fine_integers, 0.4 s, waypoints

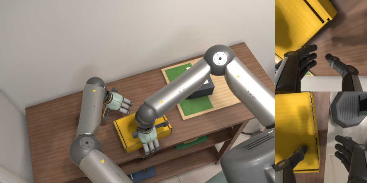R 448 77 89, 0 1 -100, -99 15 0, 69, tips 0 -44 145, 23 42 147, 0 43 146, -23 42 146. L 654 69 68, -9 -42 -90, 83 47 -30, 20, tips 0 20 145, 23 -18 146, 0 -18 147, -23 -18 147. Base. Camera 70 283 1226, 46 -23 -86, -54 -84 -6
44800,7694,8910,-20397,23787,50,6882,0,-4397,14486,2303,4242,14659,0,4255,14643,-2303,4231,14628,65422,6939,6762,14140,25914,-6354,2038,0,1985,14478,2303,-1817,14636,0,-1823,14702,-2303,-1818,14668,0,0,0

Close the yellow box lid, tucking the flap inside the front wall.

45132,6963,10693,-20010,23983,302,5550,0,-3566,14479,2303,3429,14659,0,3439,14642,-2303,3368,14628,65490,7000,6762,14141,25917,-6359,987,0,1485,14478,2303,-1404,14635,0,-1224,14702,-2303,-1299,14668,1,2,2
